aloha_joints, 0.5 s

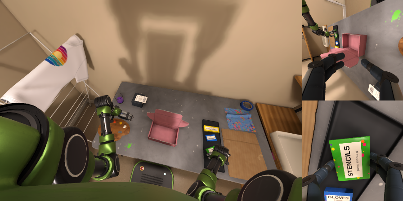R joints 36 -9 79 -27 -37 -137, 349 -450 780, 0 1 -100, -48 88 1, 79, tips 0 -50 145, 12 46 146, -12 47 147. L joints 25 -3 110 12 -107 -116, 411 244 1021, 0 -77 -64, 11 64 -76, 39, tips 0 29 145, 12 -27 146, -12 -28 146. Torso joints 791. Base. Camera 101 15 1785, 54 12 -83, 21 -98 0
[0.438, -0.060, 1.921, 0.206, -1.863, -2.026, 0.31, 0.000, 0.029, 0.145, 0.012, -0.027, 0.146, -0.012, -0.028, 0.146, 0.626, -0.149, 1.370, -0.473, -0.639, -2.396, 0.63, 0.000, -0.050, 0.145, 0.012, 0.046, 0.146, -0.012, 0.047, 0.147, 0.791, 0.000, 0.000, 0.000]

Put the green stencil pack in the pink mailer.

[0.439, -0.061, 1.922, 0.206, -1.863, -2.027, 0.31, 0.000, 0.030, 0.146, 0.012, -0.027, 0.146, -0.012, -0.028, 0.146, 0.627, -0.186, 1.507, -0.419, -0.729, -2.467, 0.51, 0.000, -0.039, 0.145, 0.012, 0.036, 0.146, -0.012, 0.038, 0.147, 0.791, 0.000, 0.000, 0.000]
